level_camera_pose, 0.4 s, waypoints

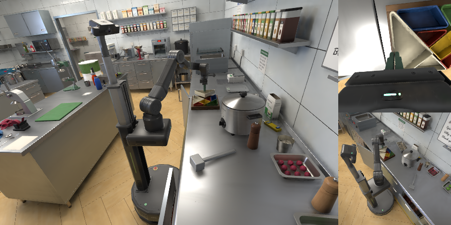R 284 615 1510, 0 100 0, -16 0 -99, 3. Base. Camera 715, -5 48 88, 99 11 0
R571654627500600500484500401003 B500500500

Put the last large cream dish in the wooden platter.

R571653627500600500483500401000
